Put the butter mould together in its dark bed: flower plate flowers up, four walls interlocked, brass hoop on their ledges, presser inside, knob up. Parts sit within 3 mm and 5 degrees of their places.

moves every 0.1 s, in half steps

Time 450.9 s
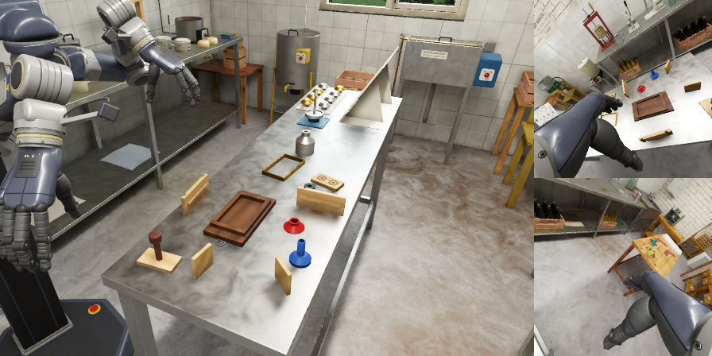C531 R425597358502600502502502400096t515488623i521606624m504606625r487607622l472604602e363582420 L442586479502600497401502514096t515512623i521394624m504394625r487393622l472396602e399584544

R496498499 L496498499
B501502502
B502507506
R499500502 B504514512
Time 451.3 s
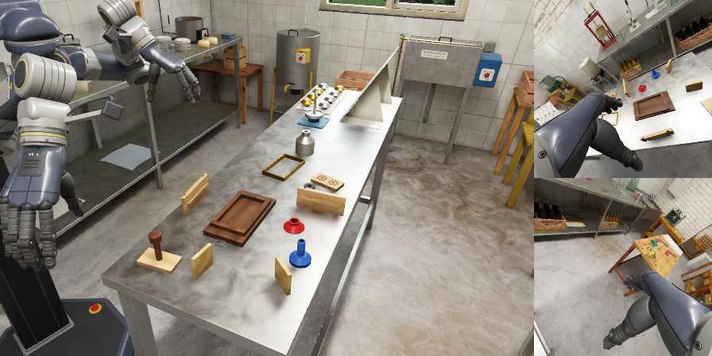C531 R427597360502600502503502400096t515488623i521606624m504606625r487607622l472604602e365582421 L443586481502600498401502513096t515512623i521394624m504394625r487393622l472396602e400584545

B507521519
B509528525
L504502505 B510535530
B511540535
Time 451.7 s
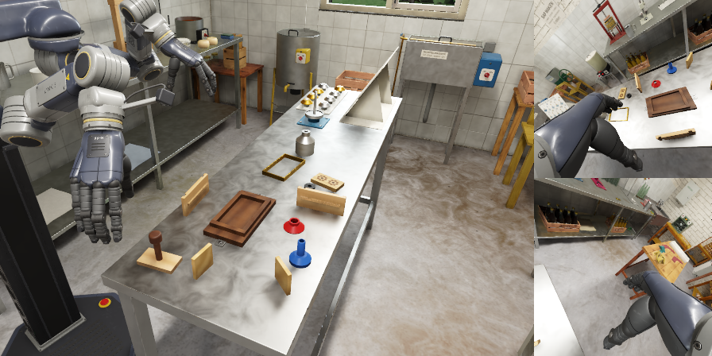C531 R447598377501600502511502401096t515488623i521606624m504606625r487607622l472604602e377582431 L453586499502600498400502505096t515512623i521394624m504394625r487393622l472396602e404584557

B513545540
B514549544
B515553547
B515556550
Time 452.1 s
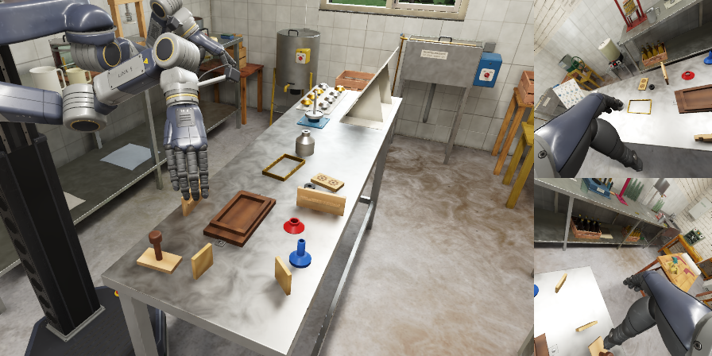C531 R476597409501600502525502403096t515488623i521606624m504606625r487607622l472604602e399582452 L465586531502600498400502491096t515512623i521394624m504394625r487393622l472396602e408584580

B516559552
B516560553
B517560553
B516559552
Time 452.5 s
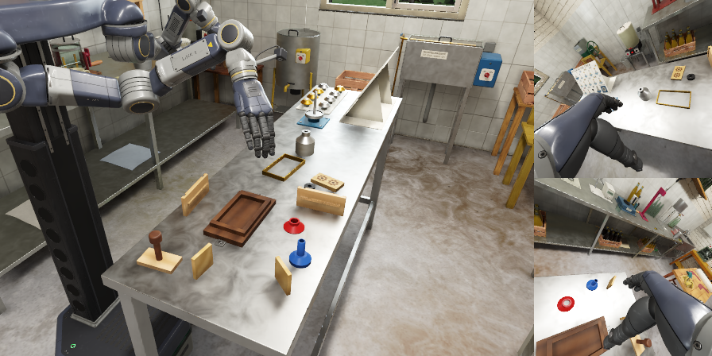C531 R504597452501600502540502408096t515488623i521606624m504606625r487607622l472604602e420582481 L474586570502600498403502475096t515512623i521394624m504394625r487393622l472396602e409584609

B516558551
B515556550
B515553547
B514549544
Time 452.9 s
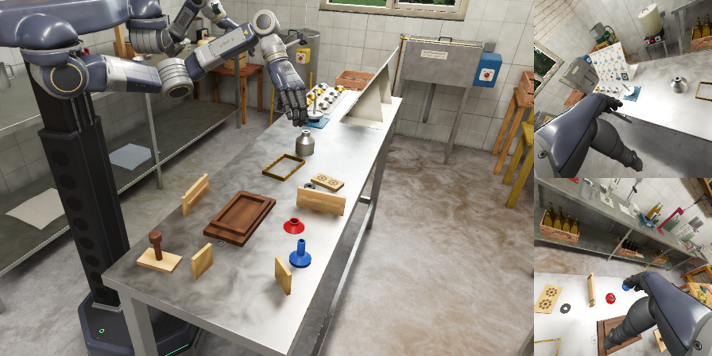C531 R523597494500600502553502415096t515488623i521606624m504606625r487607622l472604602e437582511 L476586607503600498408502461096t515512623i521394624m504394625r487393622l472396602e406584636

B513545540
B512540535
B510534530
B508527525
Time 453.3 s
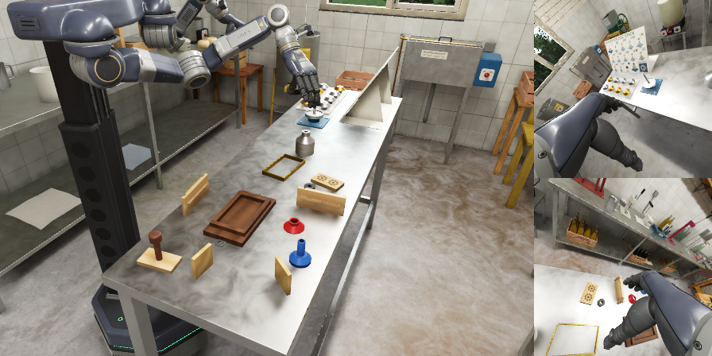C531 R532597522500600502561502421096t515488623i521606624m504606625r487607622l472604602e445582535 L474586630503600499412502453096t515512623i521394624m504394625r487393622l472396602e401584655

B506521519
B505514512
B502507506
hold
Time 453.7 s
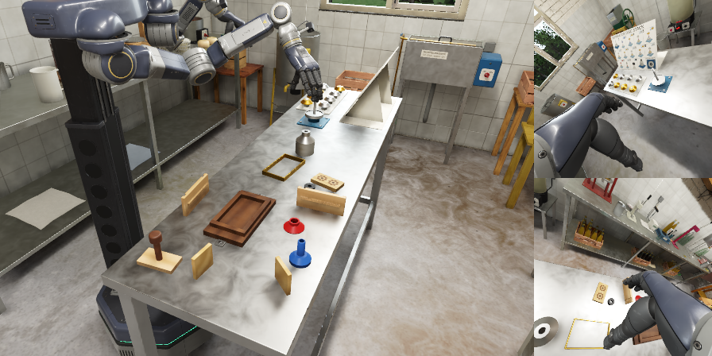C531 R535597535500600502564502423096t515488623i521606624m504606625r487607622l472604602e448582544 L473586640503600499414502449096t515512623i521394624m504394625r487393622l472396602e399584662

hold
hold
hold
hold
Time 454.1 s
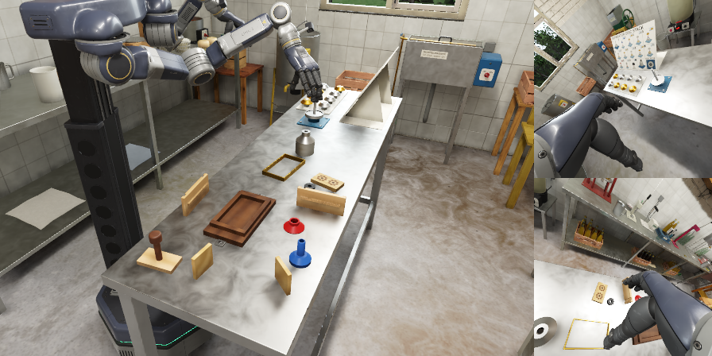C531 R535597534500600502564502423096t515488623i521606624m504606625r487607622l472604602e448582543 L472586639503600499414502449096t515512623i521394624m504394625r487393622l472396602e399584662

hold
hold
hold
hold
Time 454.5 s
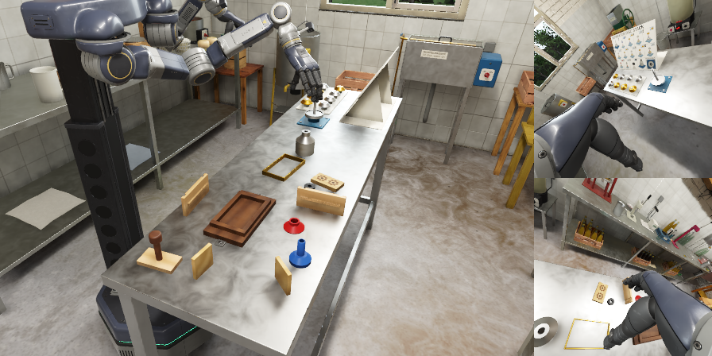C531 R535597534500600502564502423096t515488623i521606624m504606625r487607622l472604602e448582544 L472586639503600499414502449096t515512623i521394624m504394625r487393622l472396602e399584662

hold
hold
Ri501500500r500489501l500498501
Ri502500500m501500500r500458494l502476507
Ri502500500m502500500r502437467l506446496
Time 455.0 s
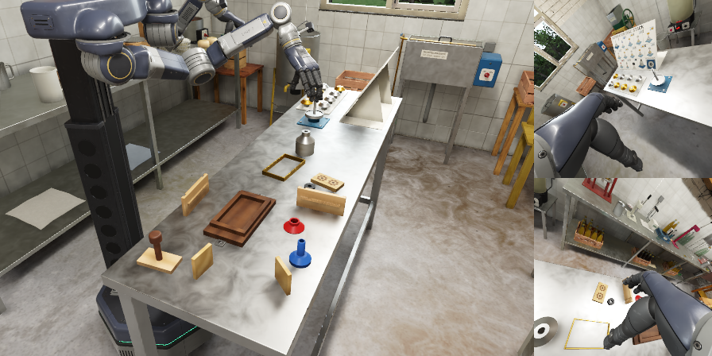C531 R535597534500600502564502423096t515488623i522605624m504606625r487591622l472598605e448582544 L473586639503600499414502449096t515512623i521394624m504394625r487393622l472396602e399584662

Rm502500500r503449447l507439468
Rr502476456l504462454
Rr501496479l502488463
Rl500500483
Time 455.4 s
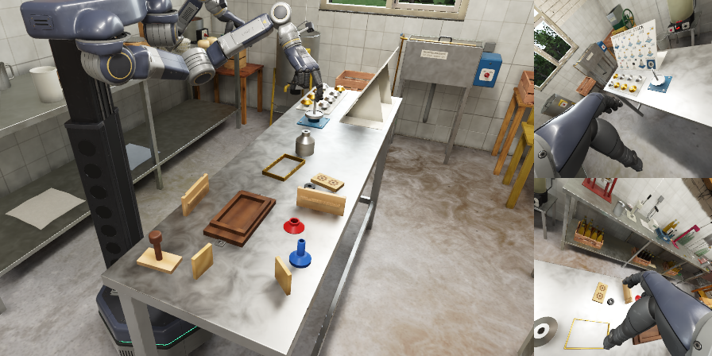C531 R535597534500600502564502423096t515488623i523606624m506606625r490540571l478539565e448582544 L472586639503600499414502449096t515512623i521394624m504394625r487393622l472396602e399584662

Rr500501495l501500494
R506500487500498500500 L511498491497502498500
R521502471498494499500r500500498 L530498479490506493500
R537514450498490499500r500500499 L554502469482510491500
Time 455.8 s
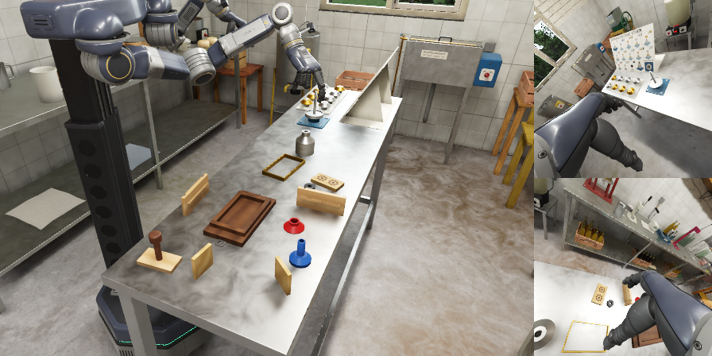C531 R537597532500600502566501425096t515488623i523606624m506606625r490540567l479539559e450582542 L476586638505600495413502451096t515512623i521394624m504394625r487393622l472396602e402585662

R549532437498486499500 L574504457476514489500
R552550436498486499500 L585506451473518487500e558526492
R546568444498488499500 L589510449473518487500e555530489
R535582454498490499500 L588514450472516488500e557536483
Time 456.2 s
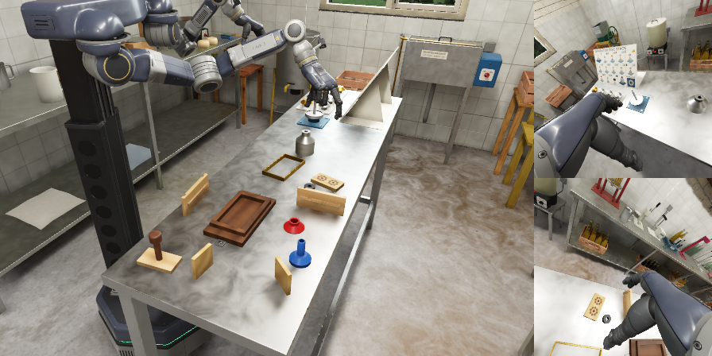C531 R548608519500600500573500432096t515488623i523606624m506606625r490540566l479539559e455587535 L494588627511596475408501462096t515512623i521394624m504394625r487393622l472396602e414590661

R525590462498492499500 L588518450470516487500e556540477
R519596472499494497500 L587526452469516489500e552544472
R514598478499494497500 L587534452471516490500e547544469
R511600483 L584544452472516491500
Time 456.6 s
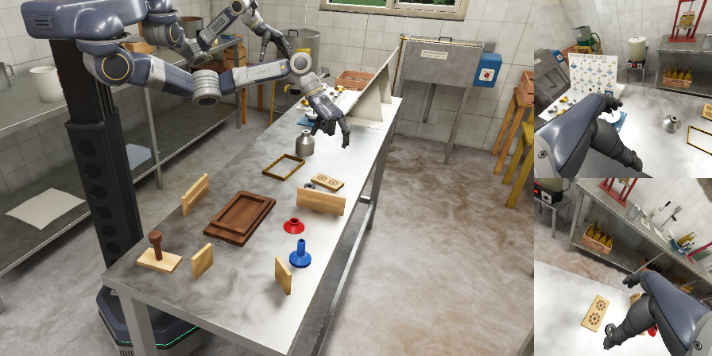C531 R554629512501600499577499436096t515488623i523606624m506606625r490540566l479539559e455596530 L514593616513587452404500473096t515512623i521394624m504394625r487393622l472396602e426599655

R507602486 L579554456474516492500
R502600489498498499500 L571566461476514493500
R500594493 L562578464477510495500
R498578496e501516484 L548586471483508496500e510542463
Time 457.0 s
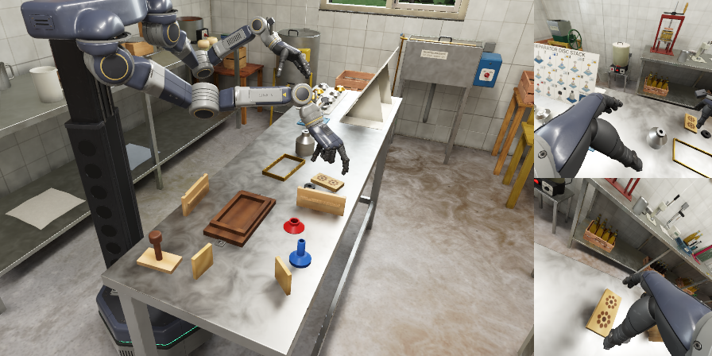C531 R555652510501600498577498437096t515488623i523606624m506606625r490540566l479539559e454604524 L531607606510576436401499484096t515512623i521394624m504394625r487393622l472396602e433609646

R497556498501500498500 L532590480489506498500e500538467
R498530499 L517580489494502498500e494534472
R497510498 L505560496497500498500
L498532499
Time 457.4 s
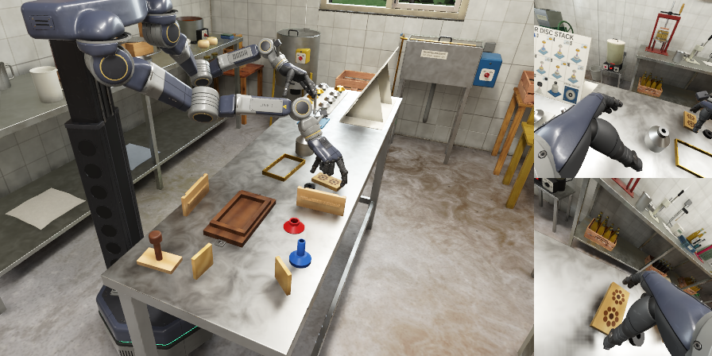C531 R556660510502600499577498437096t515488623i523606624m506606625r490540566l479539559e454606522 L536624604509572431401500487096t515512623i521394624m504394625r487393622l472396602e432616641

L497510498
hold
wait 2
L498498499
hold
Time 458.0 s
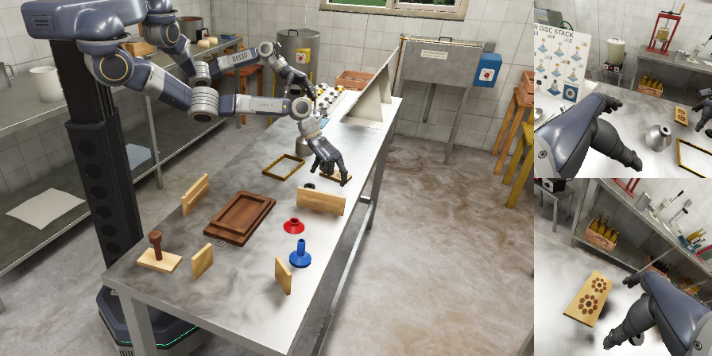C531 R555660510502600499577498437096t515488623i523606624m506606625r490540566l479539559e454606523 L536626604509572431401500487096t515512623i521394624m504394625r487393622l472396602e431617640

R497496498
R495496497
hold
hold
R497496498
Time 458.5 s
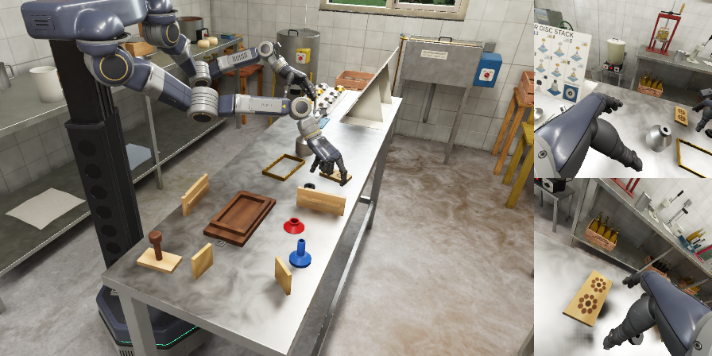C531 R555660510502600499577498437096t515488623i523606624m506606625r490540566l479539559e454606523 L536626604509572431401500487096t515512623i521394624m504394625r487393622l472396602e431617640

R497480498
R498462499
R498440499
R497424498
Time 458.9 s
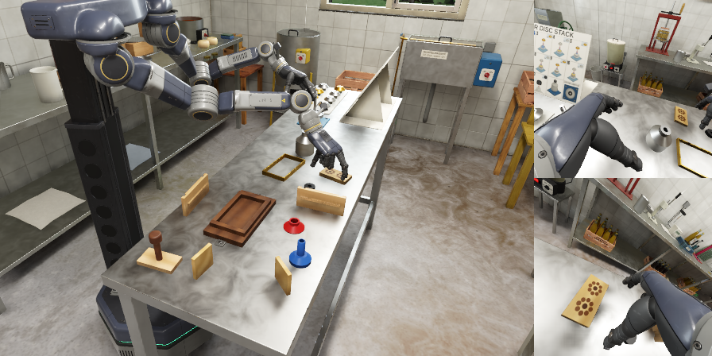C531 R555652510502600499577498437096t515488623i523606624m506606625r490540566l479539559e454604525 L536626604509572431401500487096t515512623i521394624m504394625r487393622l472396602e431617640

R497412498
R497410498
R499416497
R498428499e514462512
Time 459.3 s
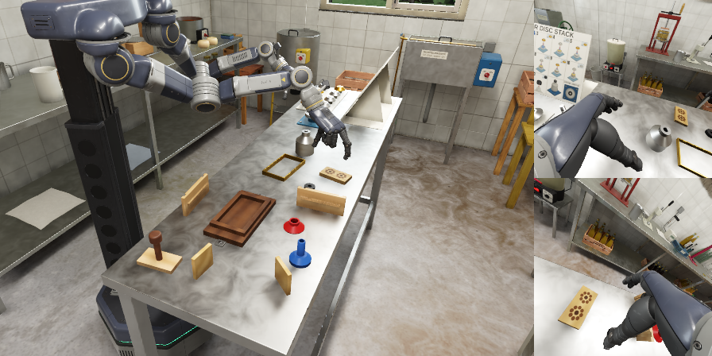C531 R555633510502600499577498437096t515488623i523606624m506606625r490540566l479539559e456598528 L536626604509572431401500487096t515512623i521394624m504394625r487393622l472396602e431617640

R497444498
R497462498
R498480496
hold
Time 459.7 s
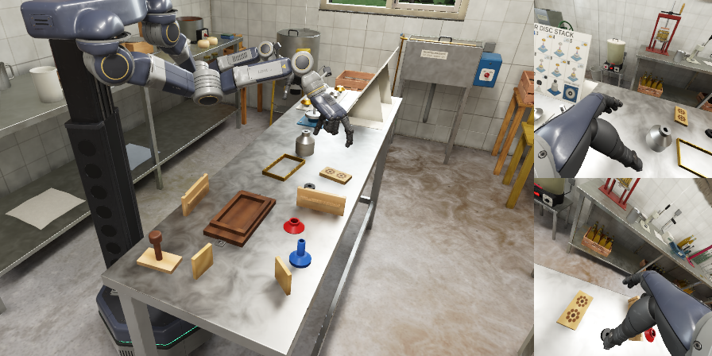C531 R555625510502600499577498437096t515488623i523606624m506606625r490540566l479539559e457594529 L536626604509572431401500487096t515512623i521394624m504394625r487393622l472396602e431617640

hold
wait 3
R496500499
hold
hold
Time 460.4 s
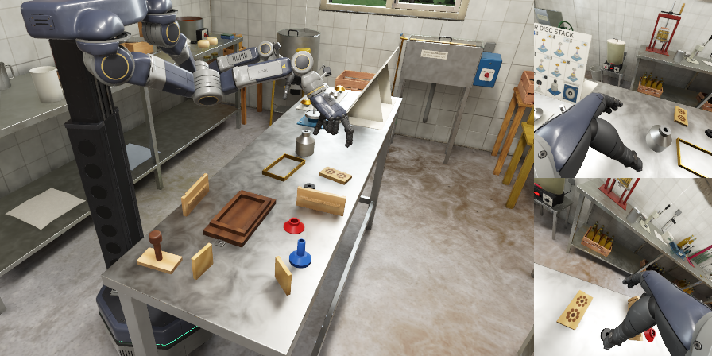C531 R555625510502600499577498437096t515488623i523606624m506606625r490540566l479539559e457594529 L536626604509572431401500487096t515512623i521394624m504394625r487393622l472396602e431617640

hold
B501504500
B505515499
B510528497
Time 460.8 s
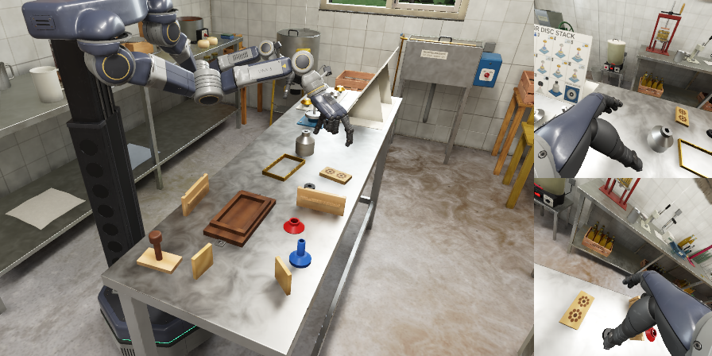C531 R556625512502600499577498437096t515488623i523606624m506606625r490540566l479539559e458594532 L537625606509572431401500487096t515512623i521394624m504394625r487393622l472396602e432617642

B512534496
B511530497
B507518499
hold
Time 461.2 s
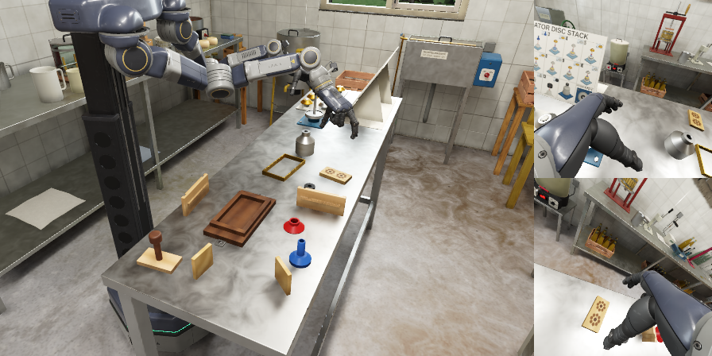C531 R562625526501600498577498436096t515488623i523606624m506606625r490540566l479539559e463594543 L544627619508571430401499488096t515512623i521394624m504394625r487393622l472396602e439617654

hold
hold
hold
hold
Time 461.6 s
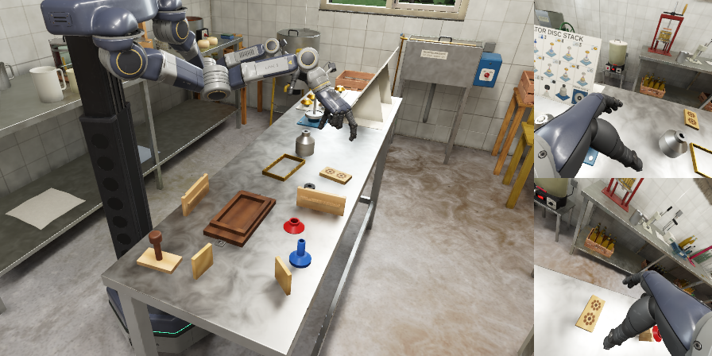C531 R560625521502600499577498436096t515488623i523606624m506606625r490540566l479539559e463594543 L542625615508572431401500488096t515512623i521394624m504394625r487393622l472396602e438617653

hold
hold
hold
R496498492
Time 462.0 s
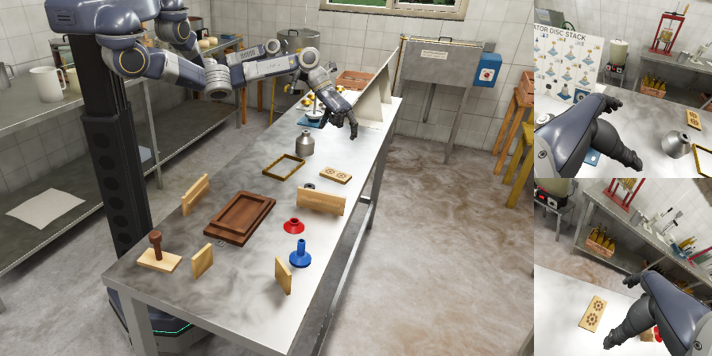C531 R561625523502600499577498436096t515488623i523606624m506606625r490540566l479539559e463594543 L543626616508572431401500488096t515512623i521394624m504394625r487393622l472396602e438617653

R496498495
R502508497500498500500
R508524496500496500500
R510548492500494500500
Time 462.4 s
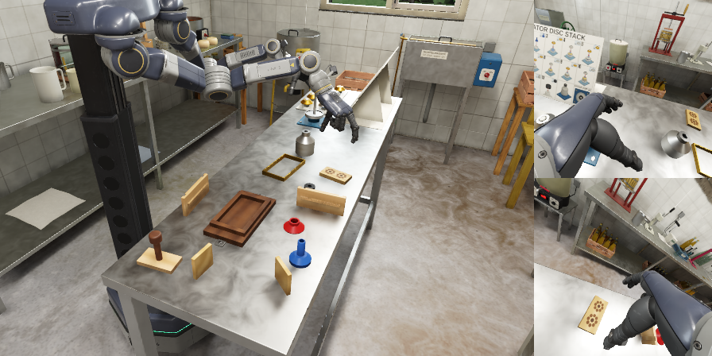C531 R562629522501600499578498438096t515488623i523606624m506606625r490540566l479539559e463595542 L543626616508572431401500488096t515512623i521394624m504394625r487393622l472396602e438617653

R507568490
R504580491501498498500
R501586496501498498500
R499584497
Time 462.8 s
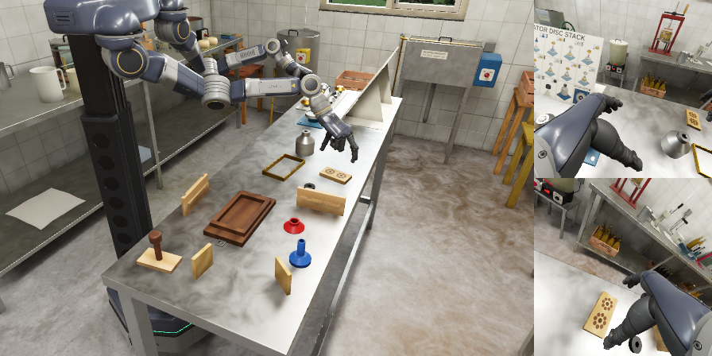C531 R564647521502600499579498439096t515488623i523606624m506606625r490540566l479539559e462601538 L543626616508572431401500488096t515512623i521394624m504394625r487393622l472396602e438617653

R499578497
R498562499 L498498499
R497544498
R497522498
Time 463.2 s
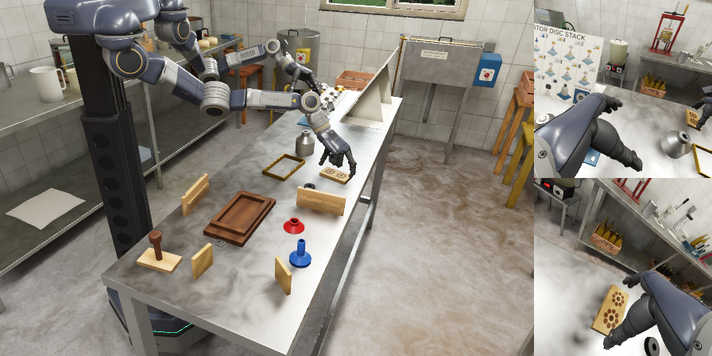C531 R564659521502600499579498439096t515488623i523606624m506606625r490540566l479539559e462605534 L543626616508572431401500488096t515512623i521394624m504394625r487393622l472396602e438617653

hold
hold
R497498498
hold
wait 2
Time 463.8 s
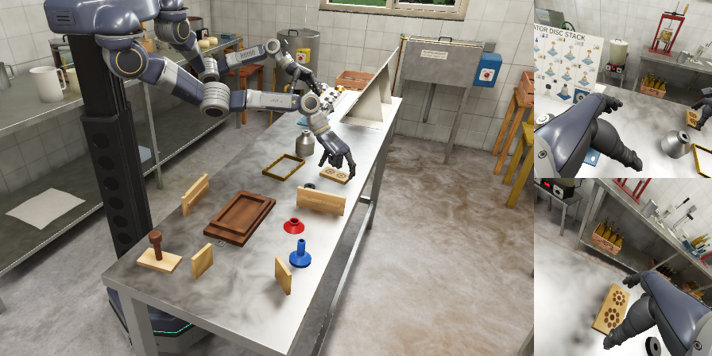C531 R564660521502600499579498439096t515488623i523606624m506606625r490540566l479539559e462605533 L543626616508572431401500488096t515512623i521394624m504394625r487393622l472396602e438617653

R498510499
R500520500502498501500
R498522499
R498518499500500500500e508492496
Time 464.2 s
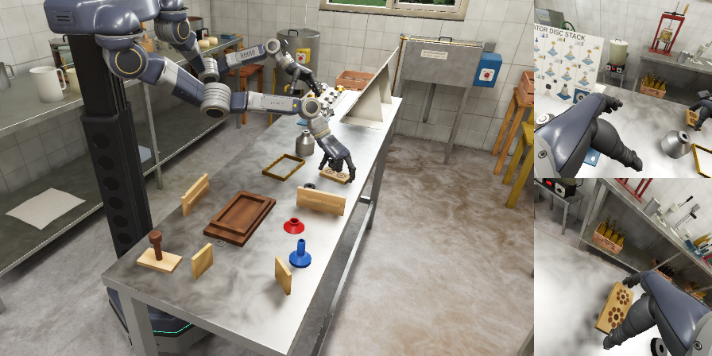C531 R564664521501600499580499440096t515488623i523606624m506606625r490540566l479539559e463606532 L543626616508572431401500488096t515512623i521394624m504394625r487393622l472396602e438617653

Re506492499
hold
R497500498
R497500498
Rt500504501i500493501m500496500
Rt500505501i500492501m500495500
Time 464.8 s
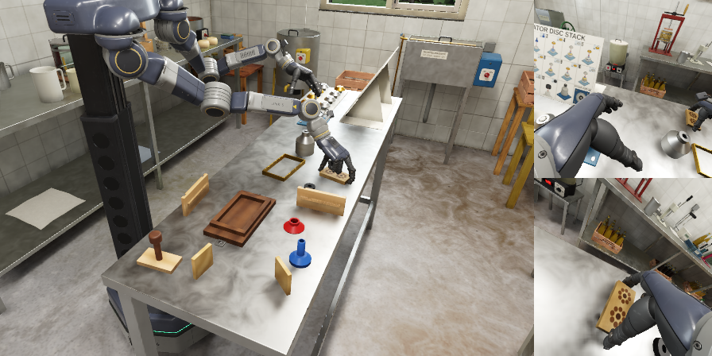C531 R564665521501600499580498440096t515488623i523604625m506606625r490540566l479539559e463605532 L543626616508572431401500488096t515512623i521394624m504394625r487393622l472396602e438617653

Rt500501500i501494501m500495500
Rt500499500i500500501m500494501
Rm500494500
Rt500507502i500498500m500499500
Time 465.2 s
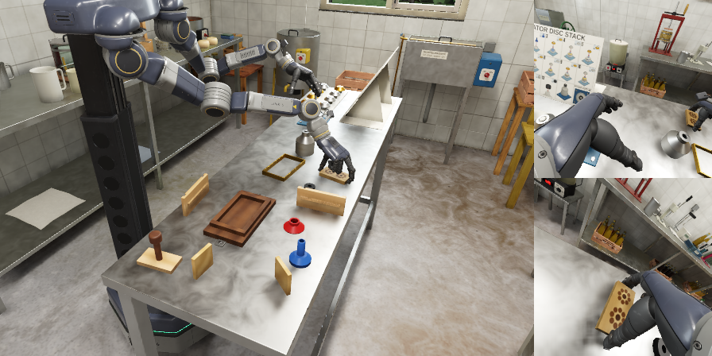C531 R564665521502600499580498440096t515487623i524602625m506601625r490540566l479539559e463605532 L543626616508572431401500488096t515512623i521394624m504394625r487393622l472396602e438617653

Rt500523504i500488501m500494500r500500498l500501499
Rt501540503i499481502m500487501r500500497l500500498
Rt502549500i499476502m500479500r500500497l501500497
Rt502544501i499477503r500500497l501500497
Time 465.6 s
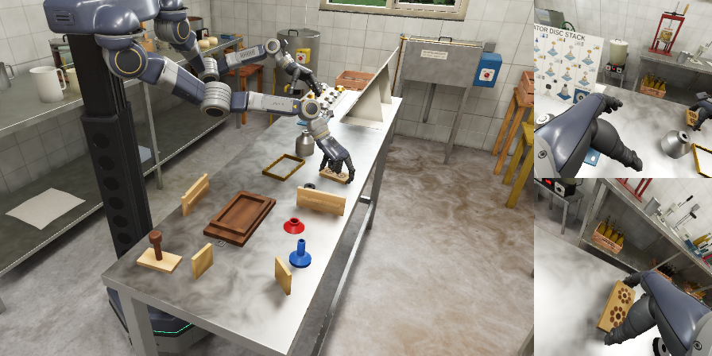C531 R564665521501600499580499440093t515493624i524601625m506601625r490540564l479539557e463605532 L543626616508572431401500488096t515512623i521394624m504394625r487393622l472396602e438617653

R498496496t502540501m500480500r500500497
R498482499t501539501i498477503r500500497l500500498
R498462499r500500497l500500498
R498434499t501540501l500501498
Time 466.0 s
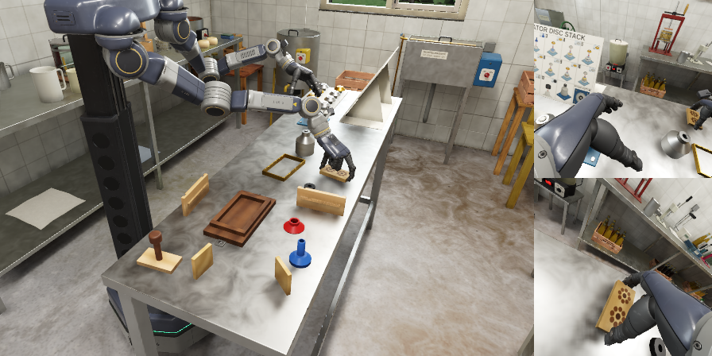C531 R564661521501600499580499440094t515492624i524601625m506601625r490540560l479539554e463604533 L543626616508572431401500488096t515512623i521394624m504394625r487393622l472396602e438617653

R497414498r500501497l500501498
R497402498
R497400498
R498402499r500501498l500501499e514460519
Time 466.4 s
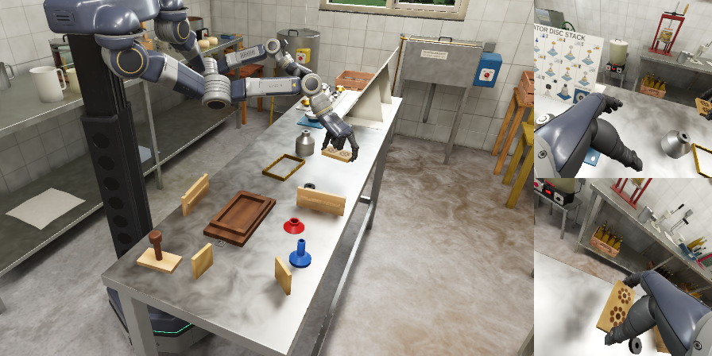C531 R564641521502600499580498440094t515492624i524601625m506601625r490541558l479540552e463600538 L543626616508572431401500488096t515512623i521394624m504394625r487393622l472396602e438617653

R498410499e515458517
R497430498
R497452498t502540501r499501499l500501499
R497476498
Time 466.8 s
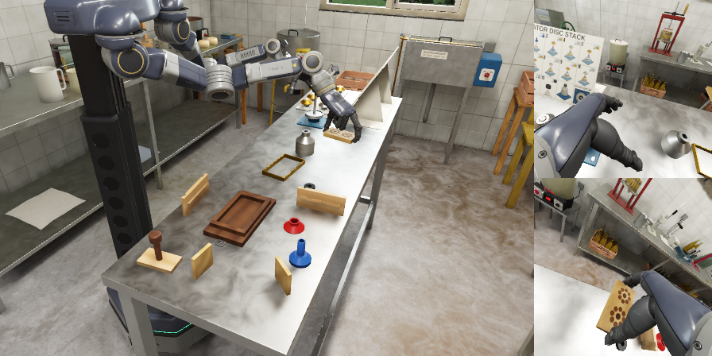C531 R564626521501600499580499440094t515492624i524601625m506601625r490542556l478541551e465593541 L543626616508572431401500488096t515512623i521394624m504394625r487393622l472396602e439617653

hold
hold
hold
B499498500
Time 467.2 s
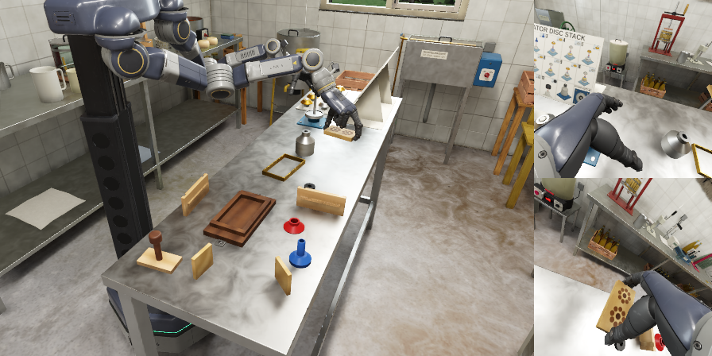C531 R564625521501600499580499440094t515492624i524601625m506601625r490542556l478542551e465593541 L543626616508572431401500488096t515512623i521394624m504394625r487393622l472396602e439617653

B497493500
B494485500
B491476500
B489468500
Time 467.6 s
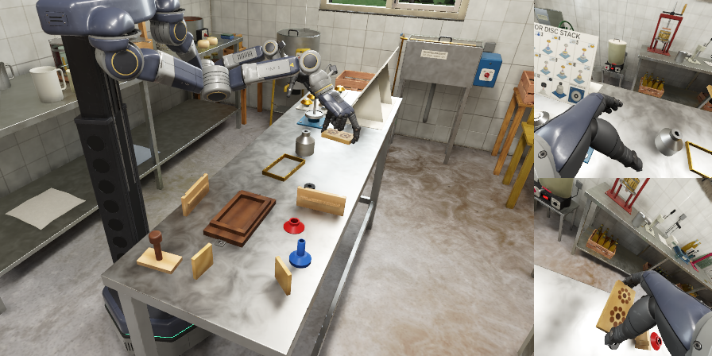C531 R561625514501600499580498440094t515492624i524601625m506601625r490542556l478542551e462593535 L539626609508572431401500488096t515512623i521394624m504394625r487393622l472396602e436617648

B486461500
B483455499
B481449499
B479445500
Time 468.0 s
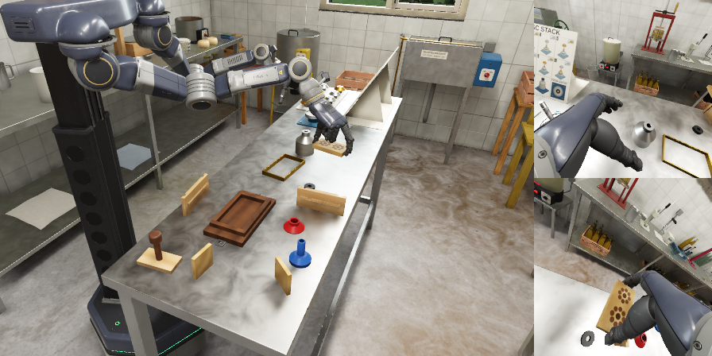C531 R551625493501600499580499439094t515492624i524601625m506601625r490542556l478542551e454593516 L530626588508572431401500488096t515512623i521394624m504394625r487393622l472396602e427617629

B478441500
B477438499
B476436499
B476435499
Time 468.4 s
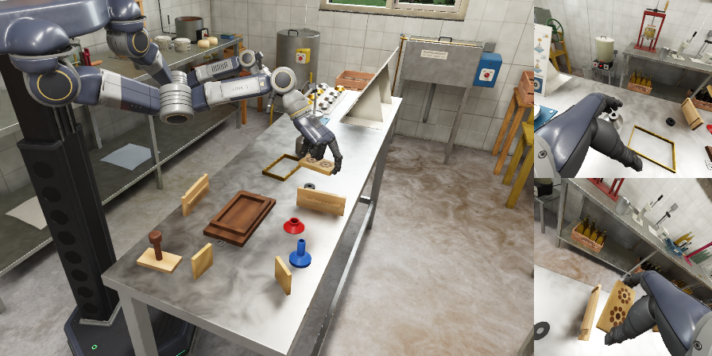C531 R539625466501600499580499439094t515492624i524601625m506601625r490542556l478542551e441593490 L518626561508572431401500488096t515512623i521394624m504394625r487393622l472396602e415617603

B476435499
B476436500
R498498499 B477439500
B479442500
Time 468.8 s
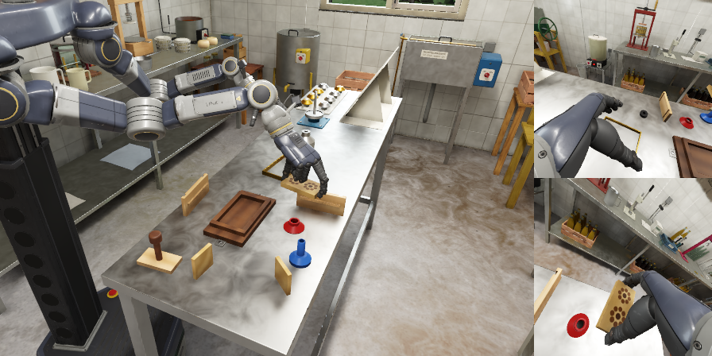C531 R526625439501600499579499439094t515492624i524601625m506601625r490542556l478542551e429593463 L505626534508572431401500488096t515512623i521394624m504394625r487393622l472396602e403617575

B480446499
B482451499
B484458499
B486464500
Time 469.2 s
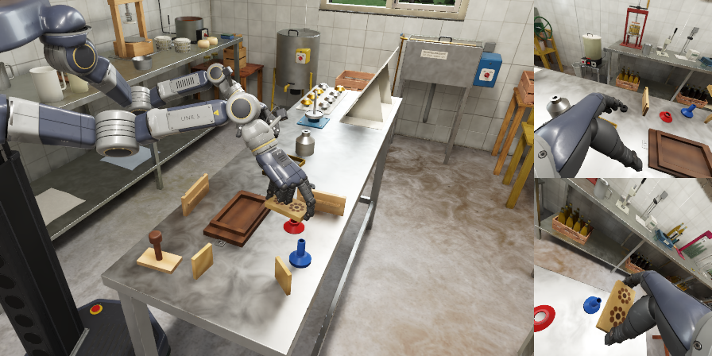C531 R517625418501600500579499439094t515492624i524601625m506601625r490542556l478542551e419593441 L496626514508572431401500489096t515512623i521394624m504394625r487393622l472396602e393617554

B489471500
Rt502539501i499476502m499480500r500501500 B492479500
B495487500
hold
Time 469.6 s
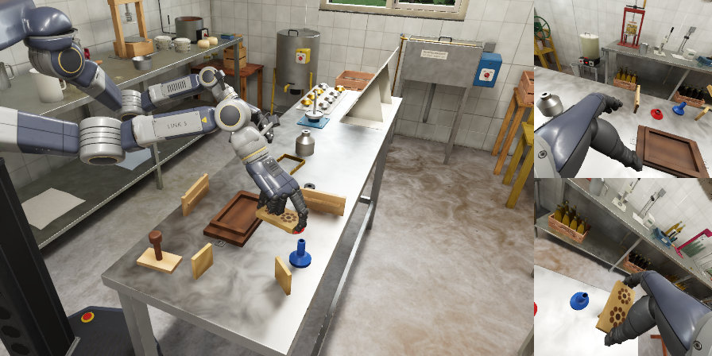C531 R513625410501600500579499439094t515491624i524600625m506600625r490543556l478542551e415593432 L492626506508572431401500489096t515512623i521394624m504394625r487393622l472396602e389617545

Ri499478502m499482500
Rt501539502i499479502
hold
Rt501537502m500483500
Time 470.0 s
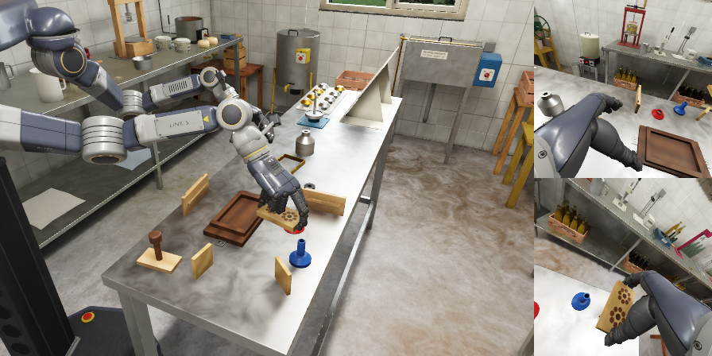C531 R514625412501600499579498439094t515491624i524600625m506600625r490543556l478542551e415593432 L493626507508572431401500489096t515512623i521394624m504394625r487393622l472396602e389617545

hold
hold
Rt501536502i499480502m499483500
hold
